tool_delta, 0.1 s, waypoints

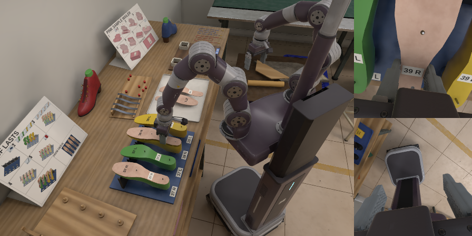R 372 836 1105, 0 100 0, 88 0 48, 94. L -103 972 738, -9 100 2, 26 1 97, 39. Base. Camera 1946, -3 75 66, 100 4 0

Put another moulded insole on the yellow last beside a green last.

L499500504499500500490 B501500500
